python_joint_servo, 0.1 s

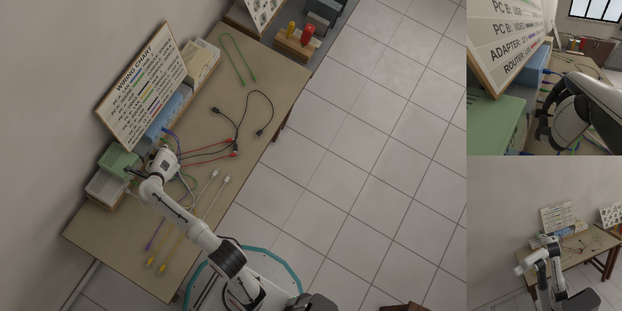R joints 12 13 107 -75 52 120, 663 -268 65, 46 -13 -88, -11 -99 8, 5, tips 23 47 155, 25 82 157, 10 64 89, -15 61 79, -32 60 72. Torso joints 375. Base. Camera 135 172 1973, 13 -31 -94, -85 -52 6
arm.servo_j([0.209, 0.231, 1.875, -1.312, 0.914, 2.087])
arm.gripper.move(0.005)
arm.move_thumb(0.023, 0.047, 0.155)
arm.move_index(0.025, 0.082, 0.157)
arm.move_middle(0.010, 0.064, 0.089)
arm.move_ring(-0.015, 0.061, 0.079)
arm.move_little(-0.032, 0.060, 0.072)
torso.move(0.375)
base.move(0.000, 0.000, 0.000)

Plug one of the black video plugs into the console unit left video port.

arm.servo_j([0.200, 0.251, 1.855, -1.322, 0.930, 2.103])
arm.gripper.move(0.000)
arm.move_thumb(0.029, 0.076, 0.139)
arm.move_index(0.032, 0.054, 0.138)
arm.move_middle(0.010, 0.064, 0.090)
arm.move_ring(-0.015, 0.061, 0.080)
arm.move_little(-0.031, 0.059, 0.073)
